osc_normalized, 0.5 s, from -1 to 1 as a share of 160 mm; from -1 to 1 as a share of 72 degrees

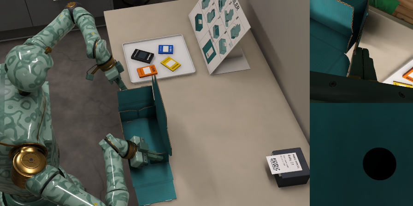R 548 -154 50, 83 -5 -56, 7 100 0, 2. L 463 133 144, 39 -31 -87, -2 94 -34, 0. Base. Camera 387 -1004 1483, 11 61 -79, 98 -20 -2

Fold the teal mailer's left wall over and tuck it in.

[-0.002, 0.001, -0.018, -0.002, -0.016, -0.002, 1.00, -0.001, -0.004, 0.001, 0.000, 0.000, 0.000, 0.56, 0.000, 0.000, 0.000]
